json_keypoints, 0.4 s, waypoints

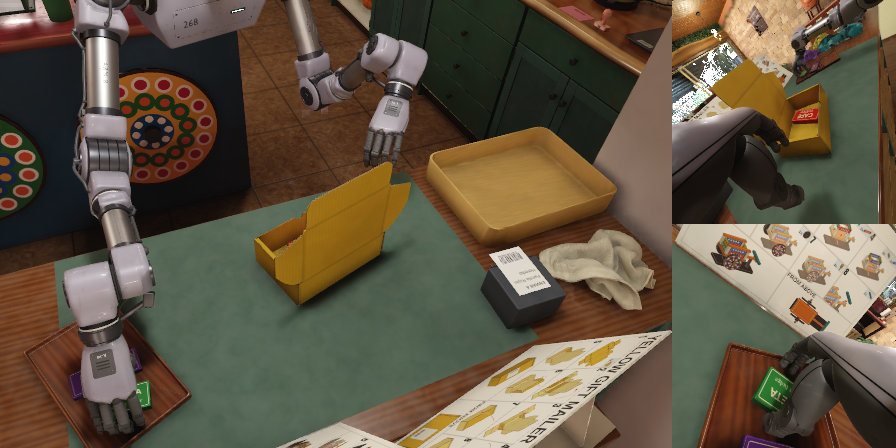R 631 -529 20, 0 -1 -100, 94 -34 0, 65, tips 15 7 124, 24 87 126, 5 87 125, -14 87 122, -36 87 110. L 491 154 151, 9 -15 -99, -50 85 -17, 57, tips 15 -11 125, 24 -82 125, 5 -83 125, -14 -83 122, -36 -83 109. Base. Camera 1132 -541 888, -51 47 -72, 63 77 5
{"right": {"points": [631.4, -528.5, 140.0, 591.5, -514.9, 20.0, 671.3, -543.6, 20.1], "thumb": [15.2, 6.8, 124.2], "index": [24.1, 86.8, 125.6], "middle": [5.0, 86.5, 125.4], "ring": [-14.4, 87.0, 121.6], "little": [-36.5, 87.3, 109.6]}, "left": {"points": [479.9, 171.3, 268.8, 471.7, 186.3, 144.0, 509.9, 121.2, 157.2], "thumb": [14.9, -10.8, 124.6], "index": [23.7, -82.3, 125.4], "middle": [5.0, -82.5, 125.1], "ring": [-14.0, -82.8, 121.9], "little": [-35.6, -82.8, 109.2]}, "base": [0.0, 0.0, 0.000]}

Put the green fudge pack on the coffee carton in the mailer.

{"right": {"points": [629.0, -527.4, 140.0, 594.2, -515.6, 19.9, 663.7, -540.7, 20.1], "thumb": [15.2, 12.8, 124.2], "index": [24.1, 82.8, 125.6], "middle": [5.0, 80.6, 125.5], "ring": [-14.3, 81.1, 121.6], "little": [-35.5, 83.3, 109.7]}, "left": {"points": [480.1, 171.6, 268.9, 471.8, 186.7, 144.1, 510.1, 121.4, 157.3], "thumb": [15.0, -10.6, 124.6], "index": [23.8, -82.2, 125.3], "middle": [5.0, -82.6, 125.1], "ring": [-14.4, -82.6, 121.9], "little": [-35.7, -83.2, 108.4]}, "base": [0.2, -0.1, 0.000]}
